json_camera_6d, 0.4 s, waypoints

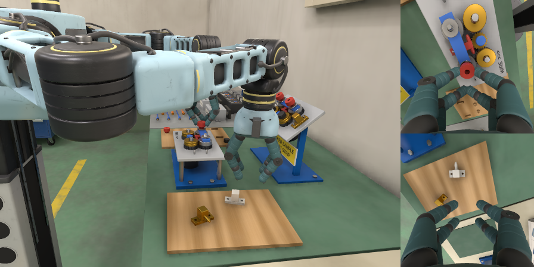R 104 75 552, -3 94 35, 98 9 -18, 31, tips 19 -23 131, 19 24 131, -19 23 131, -19 -23 131. L 8 -42 858, -4 94 34, -97 -11 20, 18, tips 18 17 130, 19 -17 130, -19 -5 126, -19 5 126. Base. Camera 392, 3 -94 -34
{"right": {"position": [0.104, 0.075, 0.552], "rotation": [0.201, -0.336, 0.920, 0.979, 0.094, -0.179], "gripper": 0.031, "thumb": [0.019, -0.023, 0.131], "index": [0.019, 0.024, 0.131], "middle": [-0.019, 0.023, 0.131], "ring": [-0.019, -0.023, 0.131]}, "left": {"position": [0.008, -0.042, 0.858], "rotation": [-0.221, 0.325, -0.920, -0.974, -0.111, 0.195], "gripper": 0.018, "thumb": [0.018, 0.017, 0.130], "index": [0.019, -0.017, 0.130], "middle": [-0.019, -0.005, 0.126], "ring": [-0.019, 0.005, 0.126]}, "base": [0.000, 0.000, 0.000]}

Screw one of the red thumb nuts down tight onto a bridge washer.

{"right": {"position": [0.104, 0.075, 0.552], "rotation": [0.201, -0.336, 0.920, 0.979, 0.094, -0.179], "gripper": 0.030, "thumb": [0.018, -0.024, 0.131], "index": [0.019, 0.024, 0.132], "middle": [-0.019, 0.023, 0.131], "ring": [-0.019, -0.023, 0.131]}, "left": {"position": [0.021, -0.038, 0.846], "rotation": [-0.953, 0.065, -0.296, -0.300, -0.335, 0.893], "gripper": 0.003, "thumb": [0.019, -0.009, 0.117], "index": [0.019, 0.022, 0.105], "middle": [-0.019, 0.019, 0.109], "ring": [-0.019, -0.019, 0.109]}, "base": [0.000, 0.000, 0.000]}
